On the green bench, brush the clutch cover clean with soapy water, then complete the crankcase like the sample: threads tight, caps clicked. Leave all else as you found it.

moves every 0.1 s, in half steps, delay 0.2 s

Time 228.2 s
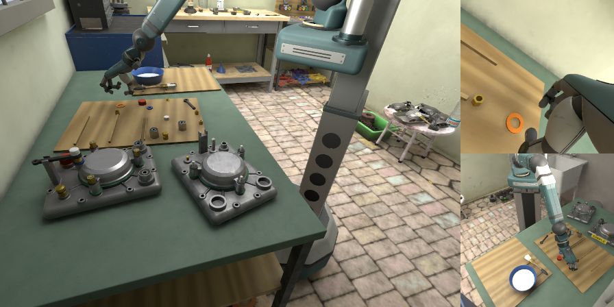C536 R398603476496600500400496500025t516519607i516575608m506544574e494492480

R503544486
R502544488499498502500
R500538494
R501528498
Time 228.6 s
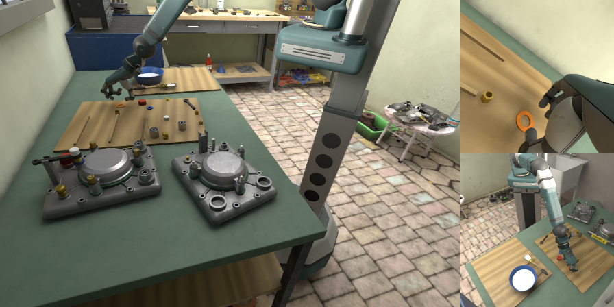C536 R399609474496600500400496499025t516519607i516575608m506544574e493496479

R500514500
hold
hold
Rt501504500i501495500
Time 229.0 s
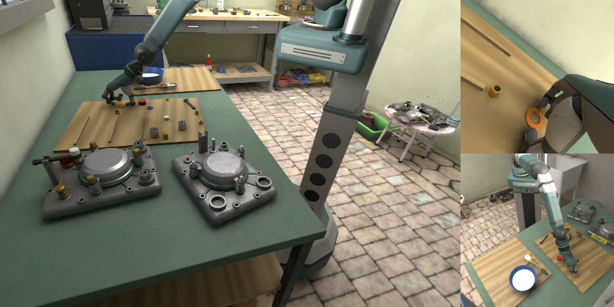C536 R398613473495600500400495499025t516519606i516575608m506544574e493501478

hold
Ri501495500
Ri500495500
Ri500495500
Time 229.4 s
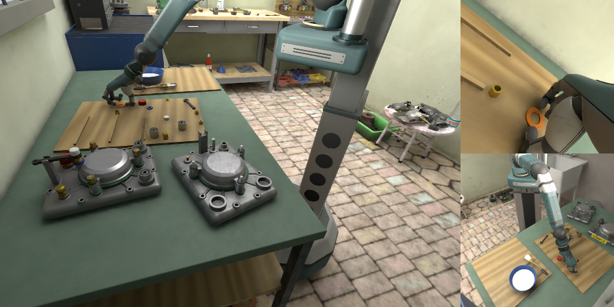C536 R399614473495600500400495499021t516521606i517570608m506544574e493501478

Rt500503501i500495500
Rt501504501i501495500
Rt500501500i500498499
Rt500503499i500496498m500500497
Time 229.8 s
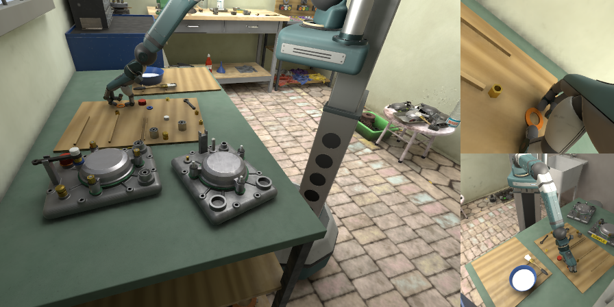C536 R398613473495600500400495499017t517523606i517566608m506544574e493501478

Ri501496498
R502500501m500500497
R500494500t500502499i501496498m500500497
R500486500
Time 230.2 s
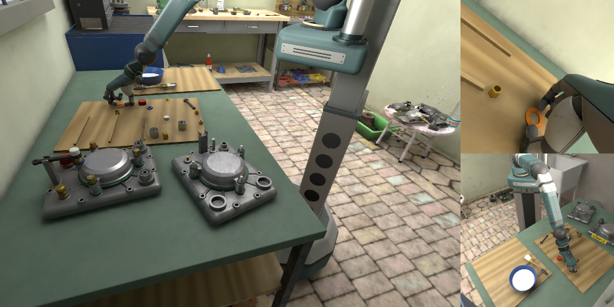C536 R398613473495600500400495499017t517524607i517567608m506544571e493501478

R500476500m500500497
R502474501
R500478500m500500497
R500484500
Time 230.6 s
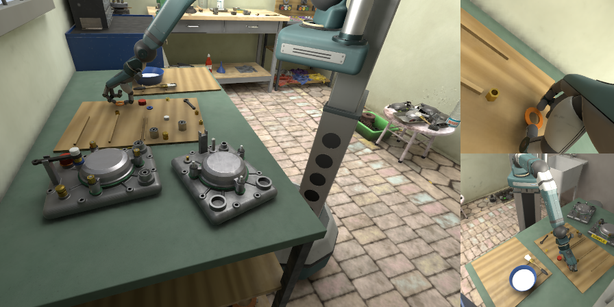C536 R399610473495600500400495499017t517524607i518567608m506544568e493498478

hold
Rm500501498
hold
hold
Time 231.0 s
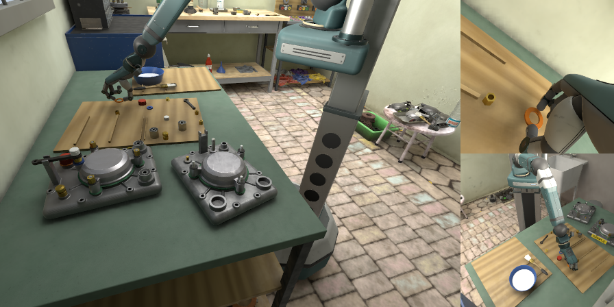C536 R399608473495600500400495499017t517524607i518567608m506544566e493495478

R499484502t500504498i501494497
R499462502t500505498i501492497
R500432500m500500499
R503410497t499507497i501491497
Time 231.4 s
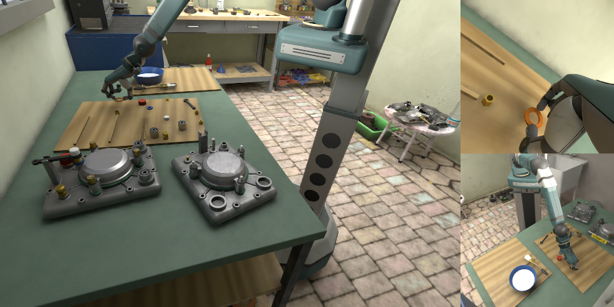C536 R398605473495600500400495499017t517524607i518567608m506545564e493494478

R514402486501496498500t500507497m500500499
R528412470501494498500
R549444446500490500500
R565478426500488500500
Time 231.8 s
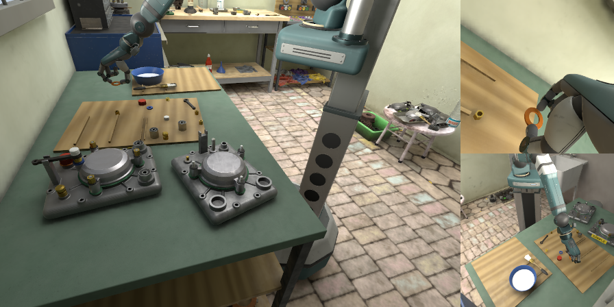C536 R400588471495600500400495498017t517524607i517567609m506545563e497481478

R573498416501486498500
R574500414501484498500
R575500414501484498500
R575500414500484500500
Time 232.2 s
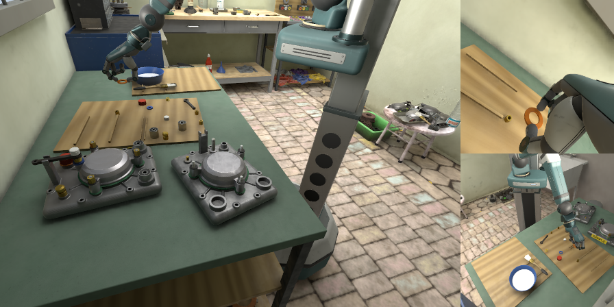C536 R413583457495600500401495489017t517524607i517567609m506545563e503468472

R576502413500482500500
R574502412500482500500
R574500412499482497500
R575498414499482497500
